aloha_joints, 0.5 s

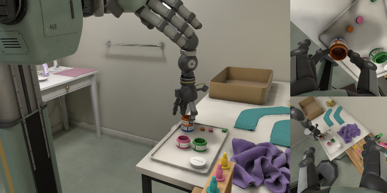R joints 89 75 -61 134 -63 7 -153, 497 -180 445, 50 56 -66, 68 -73 -10, 126, tips 0 -75 145, 23 74 147, 0 74 147, -23 74 147. L joints 92 34 -124 95 -56 -1 -88, 518 212 58, 2 -1 -100, 53 -85 2, 43, tips 0 31 144, 23 -78 145, 0 -30 145, -23 -80 145. Torso joints 811. Camera 584 -709 473, -24 91 -33, 97 24 -4
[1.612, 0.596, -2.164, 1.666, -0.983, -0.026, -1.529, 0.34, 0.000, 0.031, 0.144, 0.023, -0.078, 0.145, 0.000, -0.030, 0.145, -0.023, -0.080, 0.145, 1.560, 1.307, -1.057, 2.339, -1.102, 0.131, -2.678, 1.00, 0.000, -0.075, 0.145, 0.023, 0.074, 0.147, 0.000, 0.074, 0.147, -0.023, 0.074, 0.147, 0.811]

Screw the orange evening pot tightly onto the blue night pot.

[1.624, 0.575, -2.220, 1.663, -0.933, -0.017, -2.536, 0.23, 0.000, 0.005, 0.136, 0.023, -0.078, 0.145, 0.000, 0.007, 0.131, -0.023, -0.080, 0.145, 1.565, 1.299, -1.056, 2.331, -1.109, 0.134, -2.676, 1.00, 0.000, -0.075, 0.145, 0.023, 0.074, 0.147, 0.000, 0.074, 0.147, -0.023, 0.074, 0.147, 0.808]
